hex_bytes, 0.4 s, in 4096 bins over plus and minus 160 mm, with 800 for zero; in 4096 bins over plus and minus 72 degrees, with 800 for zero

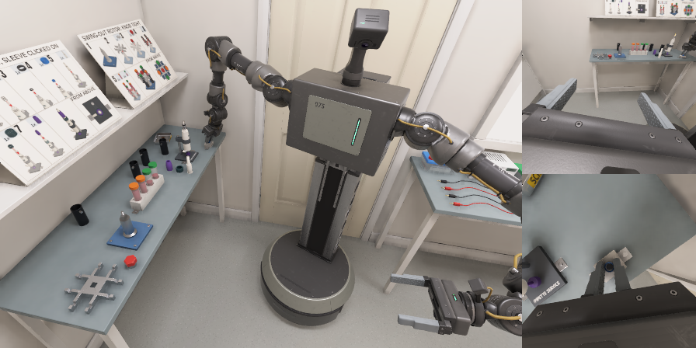R -267 791 1330, -34 91 25, 59 0 81, 17. L 350 598 320, -95 20 26, 30 20 93, 110. Base. Camera 828, 3 61 79, 100 -4 0

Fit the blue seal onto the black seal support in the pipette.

88270C59783B801780E0B800800800800800800000800800800
